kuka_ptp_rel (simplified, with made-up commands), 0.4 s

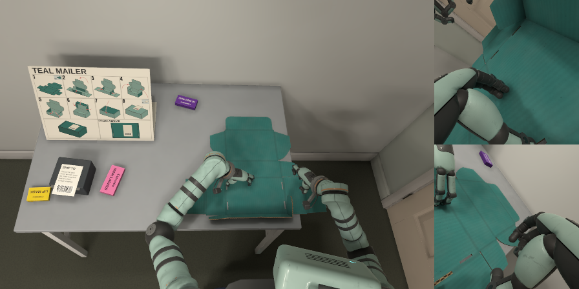R joints 42 25 -12 124 68 -121 63, 518 -136 888, 12 7 -99, 94 32 13, 28, tips 13 11 91, 13 67 92, 5 37 63. L joints 57 32 -34 85 102 -89 -17, 546 61 793, 2 -4 -100, -9 100 -4, 71, tips 13 2 104, 18 -81 106, 3 -81 105. Torso joints 170. Base. Camera 79 243 1974, 47 -8 -88, -3 -100 7

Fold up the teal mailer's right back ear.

R: PTP_REL {A1 -3.32, A2 1.81, A3 8.00, A4 -8.18, A5 6.89, A6 18.58, A7 -30.51}
L: PTP_REL {A1 0.05, A2 0.00, A3 0.00, A4 -0.02, A5 0.03, A6 -0.03, A7 0.02}
L: GRIP(67.1)
